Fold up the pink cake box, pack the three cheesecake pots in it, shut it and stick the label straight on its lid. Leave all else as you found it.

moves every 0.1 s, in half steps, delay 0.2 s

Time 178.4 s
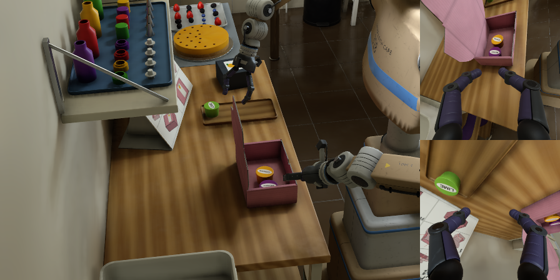C536 R504782694467589470567499425074t500455646i500545646e570698743 L543770563457563565590530531031t500524646i500476646e616710484

R446502566500530502500
R458500551500522502500e482498480
R473500532502514500500
R489496515502508500500
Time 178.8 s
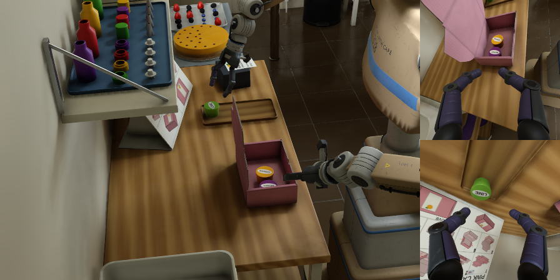C536 R491783709461589477548499412074t500455646i500545646e568699740 L543770563457563565590530530031t500524646i500476646e616710484

hold
R502496500
hold
R502500500
R500512498
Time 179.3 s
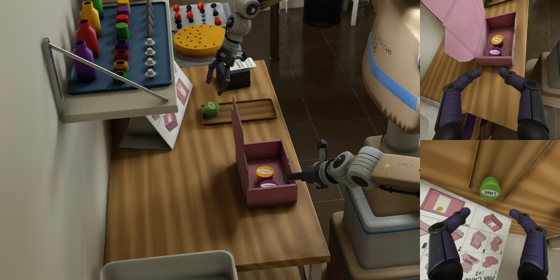C536 R488783712460589480544500410074t500455646i500545646e566698738 L543770563457563565590530530031t500524646i500476646e616710484

R498526498
R494544498
R490558495
R492560497
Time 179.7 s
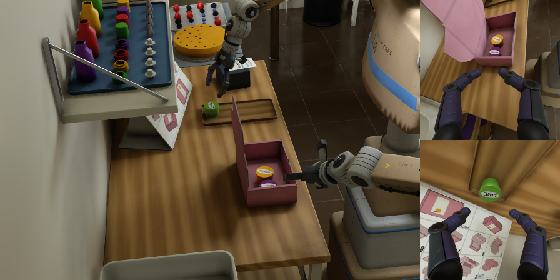C536 R487786712460589480544500410074t500455646i500545646e565700737 L543770563457563565590530531031t500524646i500476646e616710484

R498552498
R502542498
R504528500
R504514500
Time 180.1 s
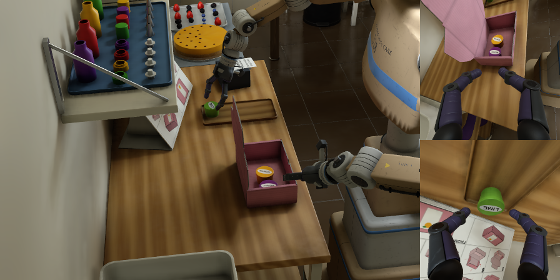C536 R485799711460589480544499410074t500455646i500545646e562708729 L543770563457563565590530530031t500524646i500476646e616710484

hold
R502496500
hold
Rt500505500i500495500
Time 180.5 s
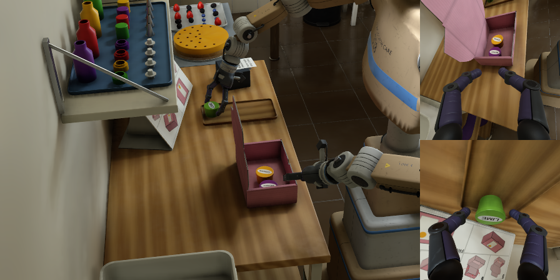C536 R485804711460589480544500410074t500455646i500545646e562711727 L543770563457563565590530531031t500524646i500476646e616710484

R504498500
Rt500505500i500495500
R502500500t500505500i500495500
Rt500505500i500495500
R504498500t500505500i500495500
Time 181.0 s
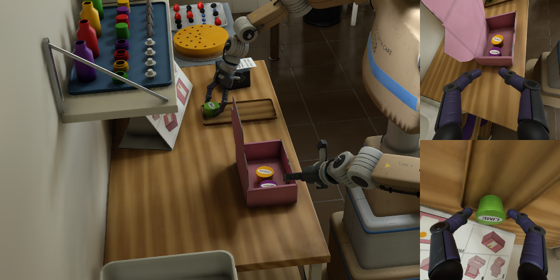C536 R485804711460589480544500410065t500459646i500541646e562711727 L543770563457563565590530531031t500524646i500476646e616710484

R504498500t500505500i500495500
Rt500505500i500495500
Rt500505500i500495500
Rt500505500i500495500
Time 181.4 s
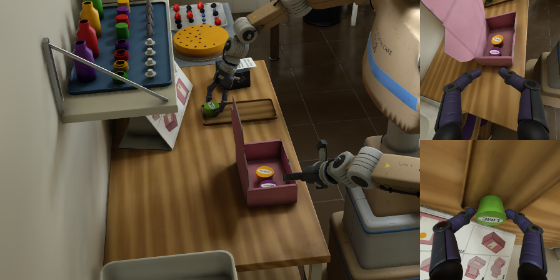C536 R485804711460589480544500410054t500465646i500535647e562712726 L543770563457563565590530530031t500524646i500476646e616710484

Rt500502500
Rt500506499i500490498
Rt500510497i500484496
R504496498t500511497i500483496
R504496496t500512497i500482496
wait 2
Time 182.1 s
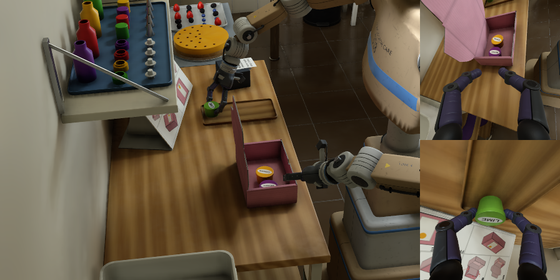C536 R485805711460589480544500410046t500469646i500532646e562712726 L543770563457563565590530530031t500524646i500476646e616710484

hold
R502478500
R504456498
R508432495500498500500
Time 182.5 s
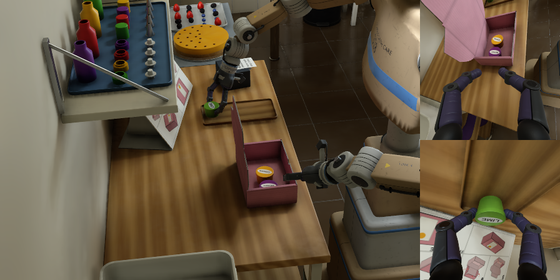C536 R486804711460589480544500410046t500470646i500532646e562712726 L543770563457563565590530530031t500524646i500476646e616710484

R515416487500492500500
R531416470500482500500
R546428452500474500500
R559456441498468500500
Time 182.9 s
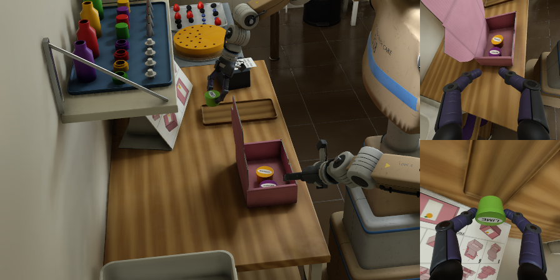C536 R489787707460589478550501413046t500469646i500532646e565701736 L543770563457563565590530530031t500524646i500476646e616710484

R566478433498464498500
R568488429500462498500e503488506
R566490429500462498500e502490502
R568492429498460498500e496492498
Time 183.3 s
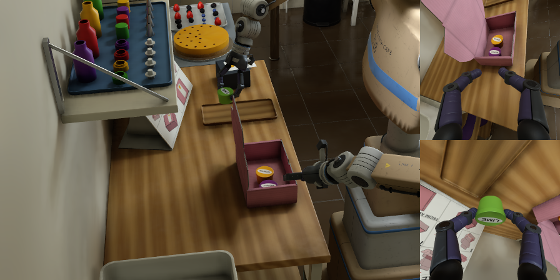C536 R500781695466589470567501426046t500469646i500532646e569698741 L543770563457563565590530530031t500524646i500476646e616710484

R566492431498462500500e494496496
R562492427498462500500
R554492424500462498500
R543494417500462498500
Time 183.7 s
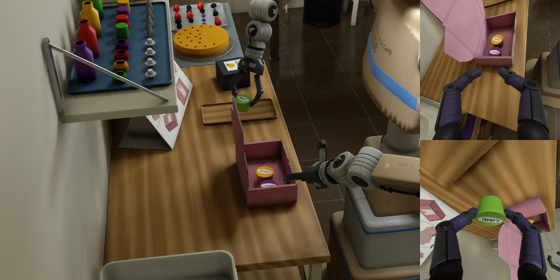C536 R516780677477589460587501451046t500469646i500532646e568696741 L543770563457563565590530530031t500524646i500476646e616710484

R534496410498462500500
R520498407498464500500
R508498402500464500500
R503500394500462500500
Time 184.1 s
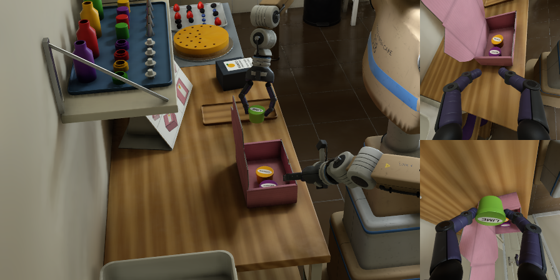C536 R523780661488589456597500475046t500470646i500532646e563697734 L543770563457563565590530531031t500524646i500476646e616710484

R501504396500464500500
R500520408500468500500
R500540428500476500500
R501562460498488502500
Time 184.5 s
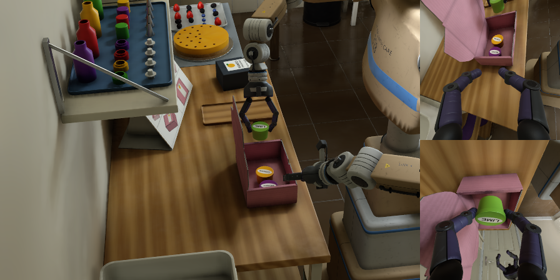C536 R523782635503589455600499505046t500470646i500532646e551699709 L543770563457563565590530531031t500524646i500476646e616710484

R503574486498496502500
R504568500500500502500
R502554504
R502542504
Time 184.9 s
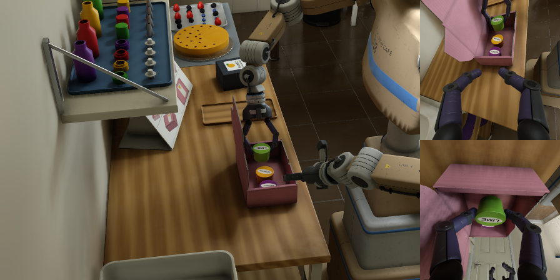C536 R523796629506589455599499512046t500470646i500532646e551706700 L543770563457563565590530531031t500524646i500476646e616710484

R502530502
R502514502
R502502504
hold
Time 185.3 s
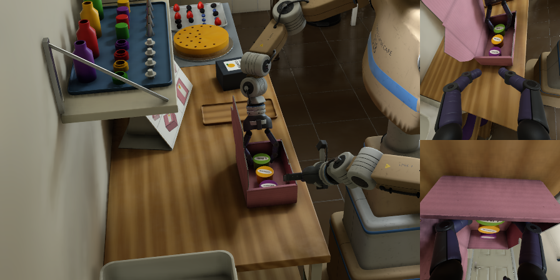C536 R523805629505589455599500511046t500470646i500532646e552712696 L543770563457563565590530531031t500524646i500476646e616710484

hold
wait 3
R502498504
hold
hold
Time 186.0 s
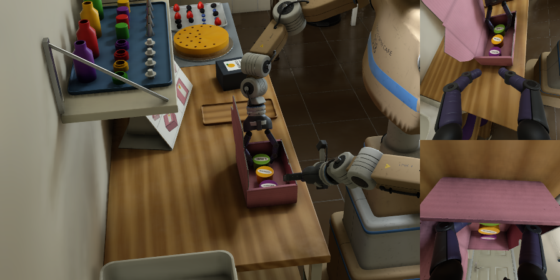C536 R523805629505589455599500511046t500469646i500532646e553712696 L543770563457563565590530531031t500524646i500476646e616710484

hold
Rt500506499i500491498
Rt500501500i500499500
Rt500498500i500502500
Rt500496500i500504500
Rt500489500i500510500
Rt500489500i500510500
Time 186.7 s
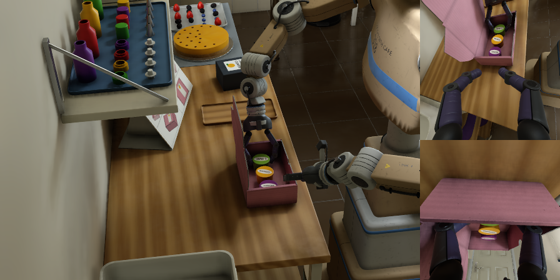C536 R523805630505589455599500511050t500468646i500534647e553712696 L543770563457563565590530531031t500524646i500476646e616710484

Rt500493500i500506500
hold
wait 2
R502480502
R502462504e491472509
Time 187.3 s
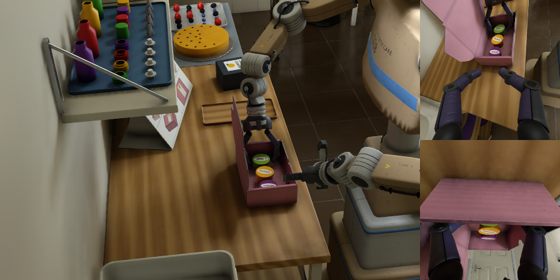C536 R523805630505589455599500511069t500457646i500543647e553712696 L543770563457563565590530531031t500524646i500476646e616710484

R503438506
R505420508
R516418519
R528426530
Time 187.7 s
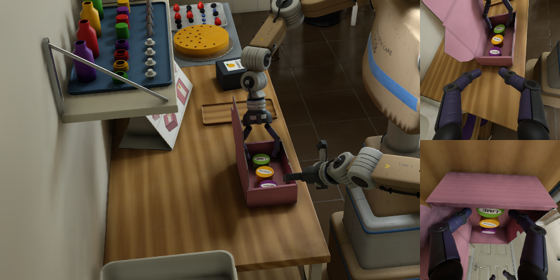C536 R523797630505589455599500511069t500457646i500543647e551707699 L543770563457563565590530531031t500524646i500476646e616710484

R526442530
R520464524
R513482513
hold
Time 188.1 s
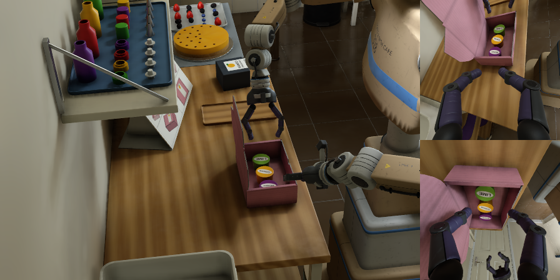C536 R527782635504589455599501511069t500457646i500543647e551698710 L543770563457562565590530531031t500524646i500476646e616710484

hold
R502498502
hold
R502496502 L502496502
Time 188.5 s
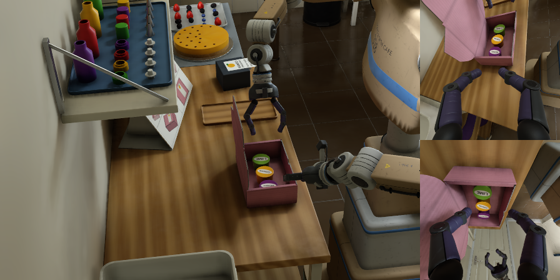C536 R528780637505589455599500511069t500457646i500543647e552697712 L543770563457563565590530531031t500524646i500476646e616710484

Re498504500 Le496510500
R502496502e498508502 L502496502e496516498
Re498512502 Le498518496
Re498514502 Le496520496
Re498516502 Le496522496
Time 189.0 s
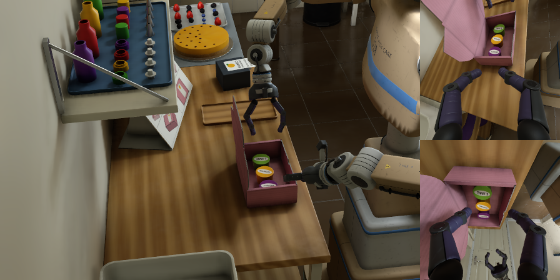C536 R528780637505589455599500511069t500457646i500543647e552698713 L543770563457563565590530531031t500524646i500476646e616712484

Re498516502 Le496522498
R502498502e498514500 Le496520498
Re498512500 L502498502e496518500
Re498510498 Le496514500
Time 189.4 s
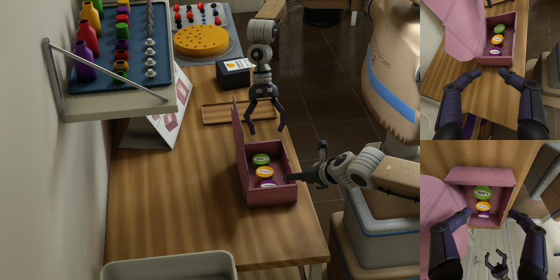C536 R528780637505589455599500511069t500457646i500543647e551701714 L543770563457563565590530531031t500524646i500476646e616716483

hold
hold
hold
hold
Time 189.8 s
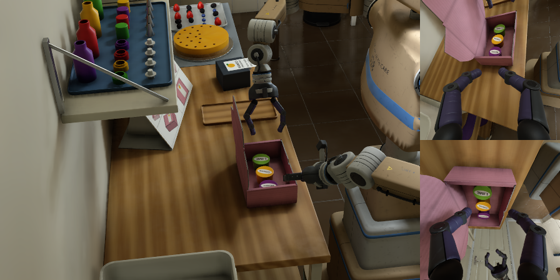C536 R528780637505589455599500511069t500457646i500543647e551703714 L543770563457563565590530531031t500524646i500476646e616719482

R499510512502500500500 L491490507504504502500
R496520522504500500500 L475478512508508505500
R494532528506500500500 L454462518511514507500
R492540525506500500500 L438450525515518511500
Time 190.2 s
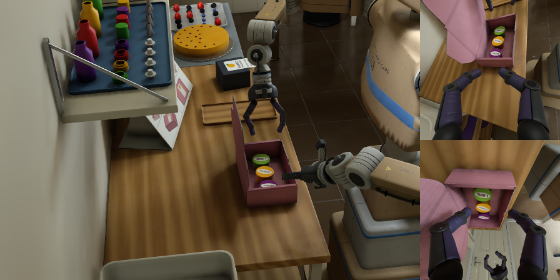C536 R528781638505590456599500511069t500457646i500543647e551703714 L542768563458561567591531529031t500524646i500476646e616719483

R495538514 L429442528519522514500
R500530504502500502500 L425438528521524514500
R504522500 L425438530521524514500
R504516502 L425440532521522514500
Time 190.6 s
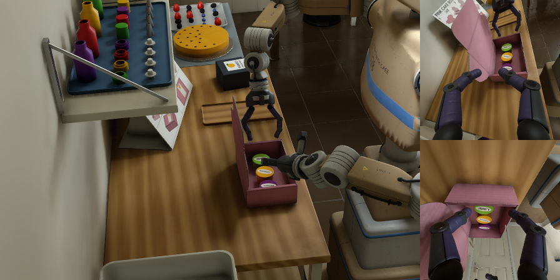C536 R526790642505591459599499511069t500457646i500543647e551707714 L527757569464548580592535520031t500524646i500476646e605722487

R504512504 L437454535517518511500
L453470540511512509500
Ri500499501 L470488548506506504500
L484502551
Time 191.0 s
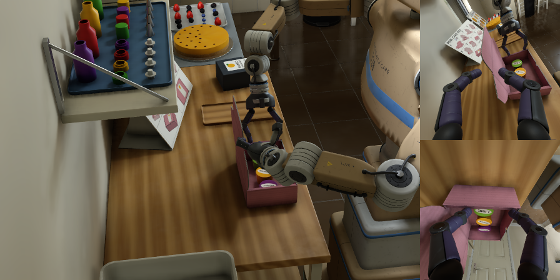C536 R526791642505591459599500511069t500457646i500543646e551708713 L513746576475533591591541510031t500524646i500476646e588722498

Ri500499502 L490508547
L495508538
L498504522
R504512502i500499502
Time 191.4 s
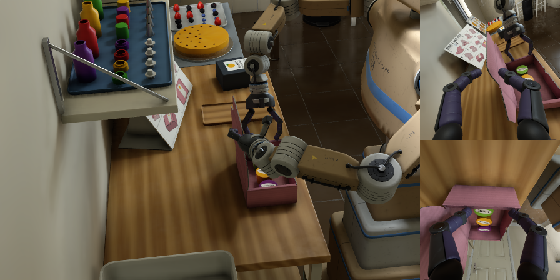C536 R526791642505591459599500511069t500457646i500543646e551708713 L509747586476532592590542509031t500524646i500476646e581723505

hold
Rt500499501
hold
R504512504502502502500
Rt500512500i500488500 L504498502500500504500t500495500i500505500
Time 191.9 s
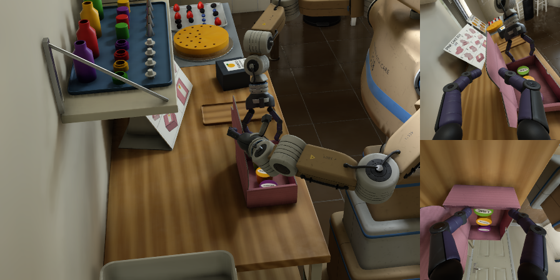C536 R526791642505591459599500511069t500457646i500543647e551708713 L509747588476532592590542510031t500524646i500476646e580724506

L508498503499500510500
L512498503499500514500
Rt500513499 L514498503499500516500t500495500i500505500
Rt500513499i500488500 L520500504498500520500i500505500
Rt500513499i500488500 L532502505498500526500t500496500i500505500
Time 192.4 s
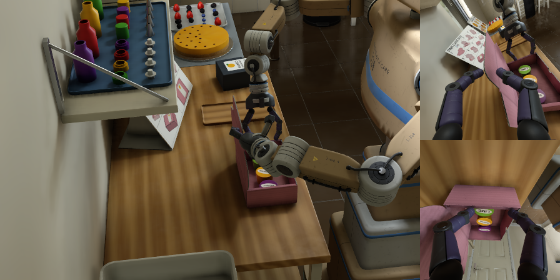C536 R526791642504591459599500511061t500464647i500541647e551708713 L510748588474531592588547509022t500519646i500481646e582726505

Rt500512500 L540506505497500532500t500495500i500505500e539518471
Rt500506500i500488500 L542508505497502534500i500501500
Rt500506500i500488500 L540512505497502536500t500495500
Ri500488500 L534514505497500536500t500495500
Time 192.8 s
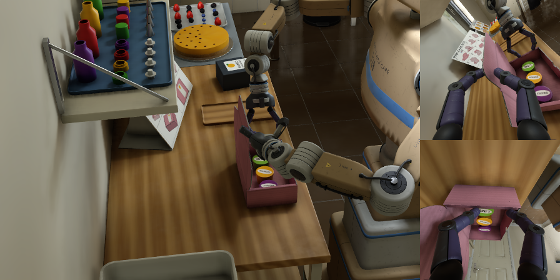C536 R526791641504591459599500511048t500474646i500538647e551708713 L515748588468527591577563508013t500514646i500485647e589729500

L530516504497500536500t500495500
Ri500488500 L526518506497500536500t500495500i500501499
Ri500487499 L524520506495500536500t500498499i500507498
Ri500487499 L522520504495500536500t500491494i500521491
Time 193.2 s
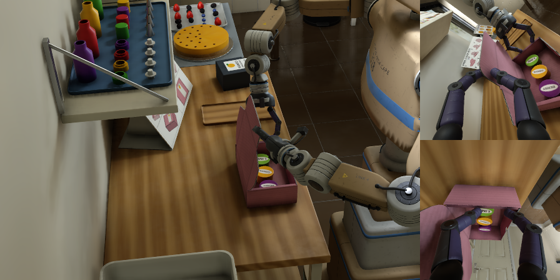C536 R526791641504591459599500511041t500476647i500534647e551708714 L522751589462520590557582506008t500508646i500483647e597733496

Rt500513496i500483496 L520522504497500536500t500482488i500535481
Rt500524490i500468488 L516526503497500536500t500476484i500541473
Rt500530485i500462480 L512530501495500536500t500479486i500540474
Rt500518491i500476488 L508532499495500534500t500481488i500541474
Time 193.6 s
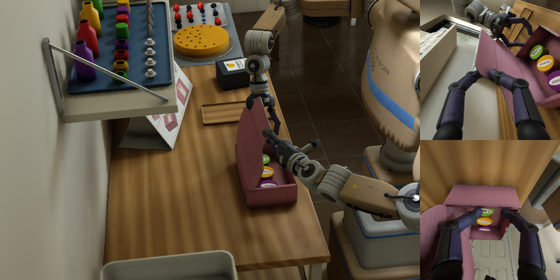C536 R526791641504591459599501511028t500479646i500524646e551708713 L527756590458511590533594504001t500503643i500485646e603738495

Rt500485506i500513507 L504534498495498534500t500483489i500541473
L500526496494498522500i500541473
Rt500485506 Lt500485490
Rt500487505i500510504 L498508498
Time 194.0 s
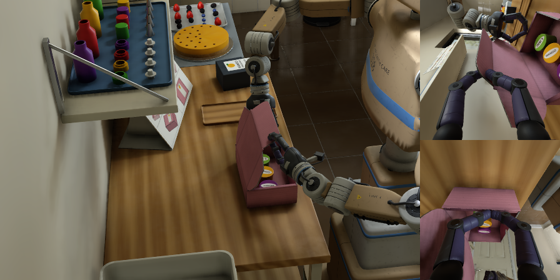C536 R526793642504591459599500511000t500495640i500507640e551709713 L529760590456501590506600502000t500499642i500486646e606743497

R502498500500500500500t500487505i500510504 L502498500500500500500
Rt500486505i500511504
Rt500488504i500510503
Rt500489503i500509503
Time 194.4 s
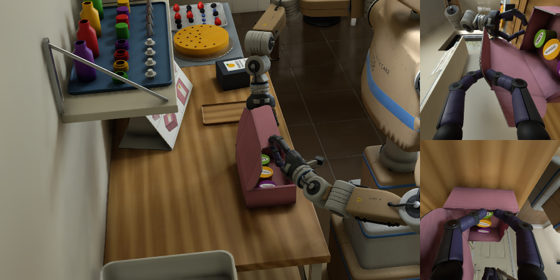C536 R526792642504591459599501511015t500484644i500516645e551709714 L529761590456500590502600501000t500500642i500487645e606743497

hold
R502506496 L498504498498500502500
R504510494 L496516498497500510500
R505514492500500498500 L492526495497500518500
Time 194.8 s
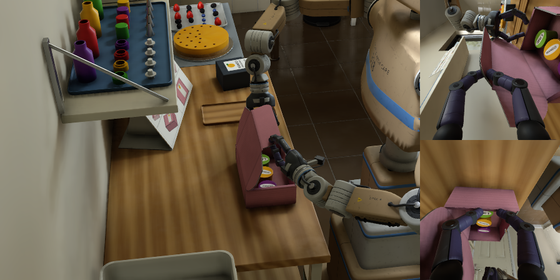C536 R526791643504591459599501511024t500479646i500520647e552708714 L529761590456500590502600501000t500501642i500487645e607743497

L492532495496500526500
R505514492t500494502 L492532495495498532500
L490530499495498534500
Ri500505502 L488526499493500534500
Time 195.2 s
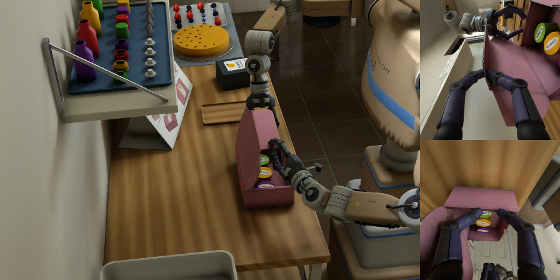C536 R526792642503591459599501510026t500478646i500520647e551709713 L528764590457495590488599499000t500500642i500487645e606745499

Rt500494503 L486524497493500534500
Rt500495503 L486522497495498534500
L486520497496498530500
Rt500495502i500504501 L488518497496498524500
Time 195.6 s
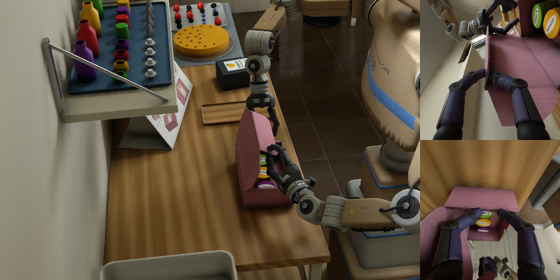C536 R526792642503591459599501510026t500479646i500521647e551709713 L526768589459487590461592496000t500501642i500487645e603749504

Ri500503501 L492514497
L496510498498500500500
R506514495
Ri500502501
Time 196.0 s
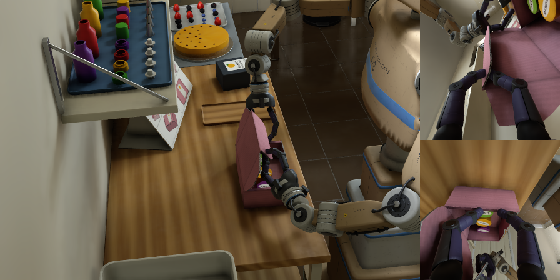C536 R526791642503591459599501510025t500479646i500521647e551709713 L525770589462480590444582495000t500501643i500487645e601751508

Lt500488493i500528485
Ri500501501 L500508498t500497499i500507498
Rt500495502 L502504496t500502500i500499500
L509498489t500504500i500498500
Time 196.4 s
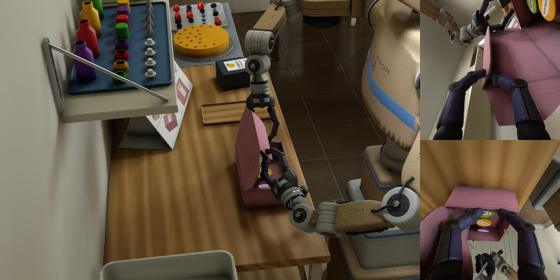C536 R526791642503591459599501510025t500479646i500521647e551709713 L524770589462480591443582495000t500501643i500487645e600751508

Ri500500501 L516492477t500510500i500496499
L521484462498500500500t500514502i500495499
Ri500499501 L524480452492502503500t500512502i500496499
Rt500496501 L513484459483506511500t500508502i500498500
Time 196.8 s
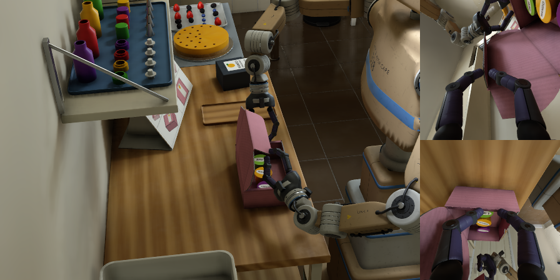C536 R526791642503591459599501510025t500480646i500521647e551709714 L527769586462482591445583493012t500508643i500480646e603750505

R506510497 L501488466475510516500t500505502i500502501
R504494498i500499500 L494490471470512518500
R500474506496500498500i500499500 L494492473468512519500
R490458519484502499500t500499501 L496492478468510519500
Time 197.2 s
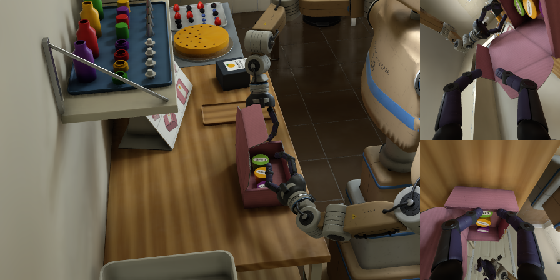C536 R526791642504591459599500510025t500478646i500520647e551709714 L529767577467492594437576484024t500519646i500478646e604742498

R485454533472506500500t500503499 L496490480468510519500
R483460541466508499500t500504499 L496492482468510517500
R481466541464506497500 L494494479468510517500
R479470538462506497500 L494492477468510519500
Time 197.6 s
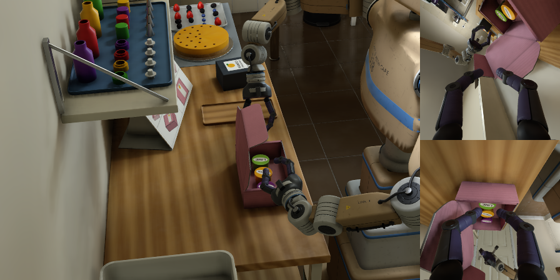C536 R523783646503585447600501507025t500478647i500520647e555707722 L527766572474510596425561473023t500520646i500480647e600731493

R479470538462508499500 L494492477468512519500
R481470539462508499500 L494492479466512517500
R481472539462508499500 L494492479466510517500
R483474533466508499500 L496494482471508516500
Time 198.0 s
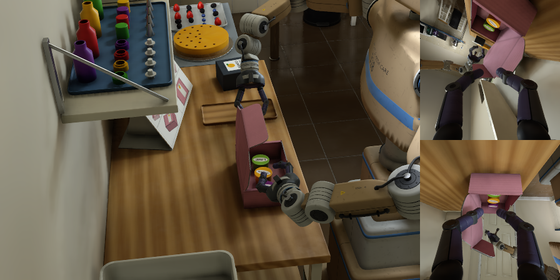C536 R518776654501567426600501502023t500480646i500520647e563711735 L525766567479529593416542467023t500520646i500480647e596722491

R482478525472506500500 L493496485477508516500
R479484510482502501500 L483500493484510521500
R472490496490502499500 L472506500492512525500
R461490485492500499500 L463510505496512528500
